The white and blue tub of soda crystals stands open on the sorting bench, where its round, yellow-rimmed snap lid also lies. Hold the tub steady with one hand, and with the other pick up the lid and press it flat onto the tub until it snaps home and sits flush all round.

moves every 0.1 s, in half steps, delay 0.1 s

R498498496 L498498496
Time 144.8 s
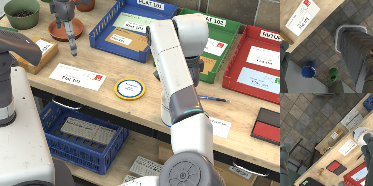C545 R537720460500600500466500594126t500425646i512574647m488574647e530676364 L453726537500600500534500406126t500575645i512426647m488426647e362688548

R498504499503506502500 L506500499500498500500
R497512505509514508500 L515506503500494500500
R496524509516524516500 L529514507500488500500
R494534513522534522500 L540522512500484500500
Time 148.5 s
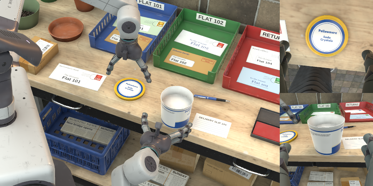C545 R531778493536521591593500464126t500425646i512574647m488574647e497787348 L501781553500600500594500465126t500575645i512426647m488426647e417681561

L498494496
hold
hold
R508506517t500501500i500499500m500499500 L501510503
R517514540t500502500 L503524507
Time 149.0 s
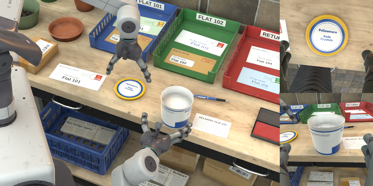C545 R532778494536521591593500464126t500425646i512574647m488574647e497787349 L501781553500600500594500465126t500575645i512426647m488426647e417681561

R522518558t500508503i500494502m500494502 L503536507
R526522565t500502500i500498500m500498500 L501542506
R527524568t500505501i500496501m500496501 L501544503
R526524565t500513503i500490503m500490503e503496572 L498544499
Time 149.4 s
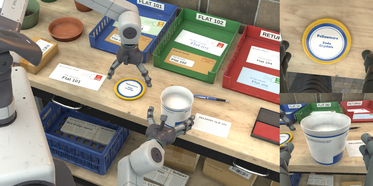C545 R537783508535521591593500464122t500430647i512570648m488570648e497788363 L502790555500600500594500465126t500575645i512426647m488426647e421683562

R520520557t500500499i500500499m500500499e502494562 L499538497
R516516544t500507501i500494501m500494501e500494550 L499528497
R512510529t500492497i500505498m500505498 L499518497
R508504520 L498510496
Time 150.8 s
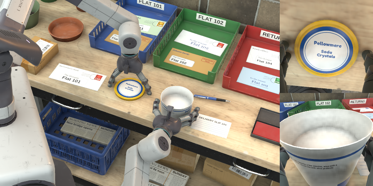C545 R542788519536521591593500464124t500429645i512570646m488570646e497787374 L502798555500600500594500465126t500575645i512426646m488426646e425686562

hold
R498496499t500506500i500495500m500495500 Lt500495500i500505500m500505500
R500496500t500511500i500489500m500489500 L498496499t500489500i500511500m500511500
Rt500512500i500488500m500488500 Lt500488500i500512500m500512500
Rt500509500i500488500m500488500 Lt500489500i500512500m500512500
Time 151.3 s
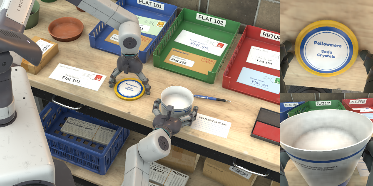C545 R542788519536521591593500464104t500439646i512560647m488560647e497787375 L502798555500600500594500465115t500567645i512435647m488435647e424686562

Rt500506500i500488500m500488500 Lt500491500i500505500m500505500
Rt500496500i500499500m500499500 Lt500501501i500502501m500502501
Rt500501502i500496501m500498501 Lt500496503i500506502m500506502
Rt500509502i500493501m500495501 Lt500490503i500510502m500511502
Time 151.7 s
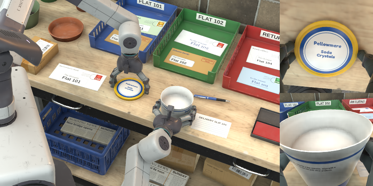C545 R542788519536521591593500464100t500439646i512556647m488556647e497787375 L502798555500600500594500465112t500566646i512437647m488437647e425686562

Rt500511502i500491501m500491501 Lt500487503i500511502m500512502
Rt500514500i500486500m500487500 Lt500485502i500512501m500513501
Ri500485500m500486500
hold
Rt500514501m500488500 L498496496m500512502
Ri500487500 L498480496
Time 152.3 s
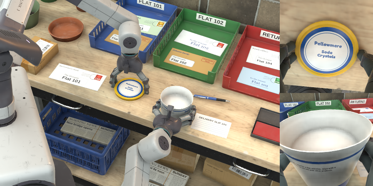C545 R542788519536521591593500464096t500440645i512554646m488553647e497787375 L502798555500600500594500465110t500565646i512439646m488438646e424686562

L501458496
L504430493
L510414485
L525406473
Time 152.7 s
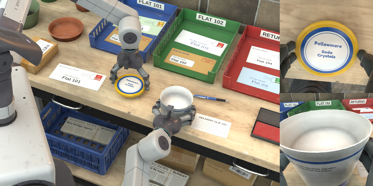C545 R542788519536521591593500464097t500440645i512554646m488553647e497787375 L503786554500600500594500465110t500565646i512439646m488438646e420682561

L538412461
L553424449
L563440441
L569456436
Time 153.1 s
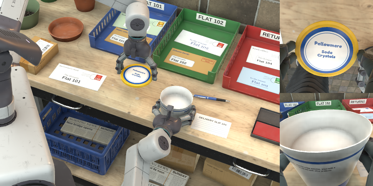C545 R542788519536521591593500464097t500440645i512554646m488553647e497787375 L513771545500600500594500465110t500565646i512439646m488438646e428674556

L573466431e573498477
L575476427e575514481
L573486431e573526484
L570492434e574526480
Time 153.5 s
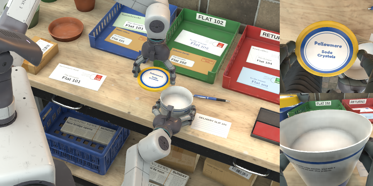C545 R542788519536521591593500464097t500440645i512554646m488553647e497787375 L527766532499600500594501465110t500565646i512439646m488438646e443675551

L560500442e567532482
L548506453
L536510464
L521510476
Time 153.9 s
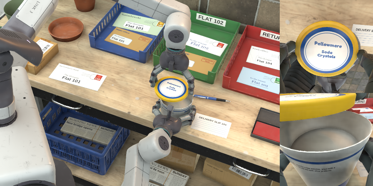C545 R542788519536521591593500464097t500440645i512554646m488553647e496787375 L540768521499600500594501465110t500565646i512439646m488438646e454679547

L510510485
L504506493
hold
L498498499
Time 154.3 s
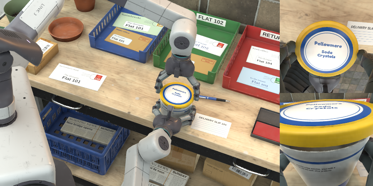C545 R542788519536521591593500464097t500440645i512554646m488553647e496787375 L542770519500600500594500465110t500565646i512439646m488438646e456680545

hold
hold
L496502499
L496510499
L497510501
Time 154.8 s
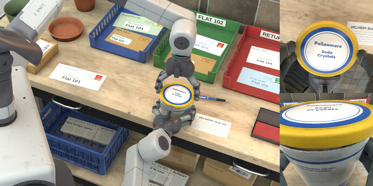C545 R542788519536521591593500464097t500440645i512554646m488553647e497787375 L541771520500600500594500465110t500565646i512439646m488438646e456680546

L498506499
L497504498
L495502497
L494500494
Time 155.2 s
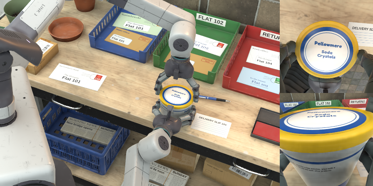C545 R542788519536521591593500464097t500440645i512554646m488553647e496787375 L541772520500600500594500465110t500565646i512439646m488438646e456680546

L498502492
L502502494
L502500497
L498500499
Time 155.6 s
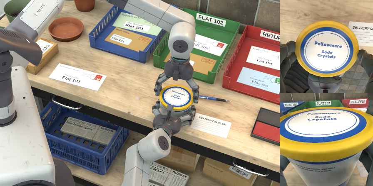C545 R542788519536521591593500464097t500440645i512554646m488553647e496787375 L541772519500600500594500465110t500565646i512439646m488438647e457680546

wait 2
L498498499t500490502i500509502m500509502
L498496499t500497501i500503501m500503501
Lt500501500i500499500m500499500
Lt500501500i500499500m500499500
Lt500501500i500498500m500498500
L497494498t500502500i500497500m500498500
L497482498t500505500i500493500m500495500
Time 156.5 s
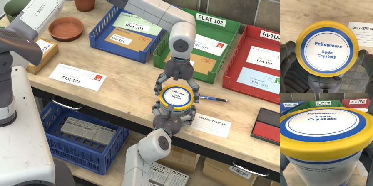C545 R542788519536521591593500464097t500440645i512554646m488553647e497787375 L541772520500600500594500465115t500568646i512437646m488436647e457680546

L499472497t500504500
L499476497t500501500i500497500
L499488497m500499500
hold
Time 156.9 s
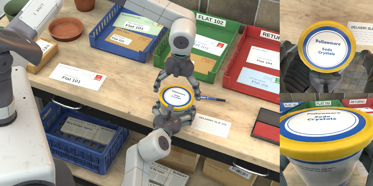C545 R542788519536521591593500464097t500440645i512554646m488553647e497787375 L541769520500600500594500465123t500571646i512431646m488431646e456679546

hold
Lt500497500i500503500m500503500
Lt500491500i500509500m500509500
Lt500488500i500512500m500512500
Lt500490500i500512500m500512500
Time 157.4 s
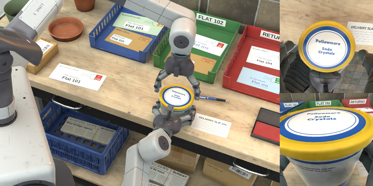C545 R542788519536521591593500464097t500440645i512554646m488553647e496787375 L541769520500600500594500465107t500563646i512439647m488439647e456679546

Lt500493500i500512500m500512500
Lt500495500i500505500m500505500
Lt500495500i500505500m500505500
Lt500496500i500501500m500501500
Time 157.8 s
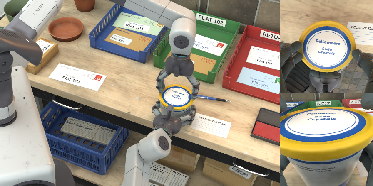C545 R542788519536521591593500464097t500440645i512554646m488553647e496787375 L541769520500600500594500465090t500555646i512448647m488448647e456679546

Lt500501500i500505500m500505500
Lt500501499i500502500m500502500
Lt500499500i500501500m500501500
Lt500493500i500504500m500504500
Lt500497500i500499500m500499500
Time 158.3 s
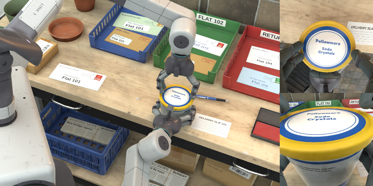C545 R542788519536521591593500464097t500440645i512554646m488553647e496787375 L541769520500600500594500465082t500551646i512452647m488453647e456679546

L498500496t500498500i500499500m500499500
L499506494
L499514494
L501516496
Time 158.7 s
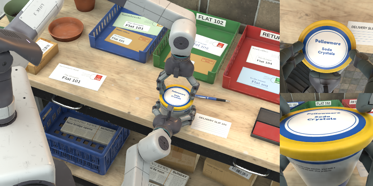C545 R542788519536521591593500464097t500440645i512554646m488553646e497787375 L541770519500600500594500465083t500550646i512451646m488451646e456679545

L498524496
L497530498
L496534499
L494536501
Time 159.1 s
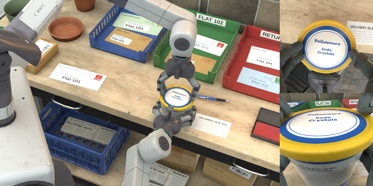C545 R542788519536521591593500463097t500441646i512555646m488554646e497787375 L542770519500600500594500465083t500550645i512450646m488450646e457680545

Li500501501
L493536503m500501502
Li500501502
Lt500501500
Rt500510501i500489501m500491501 L491534503t500503500i500499502m500499502
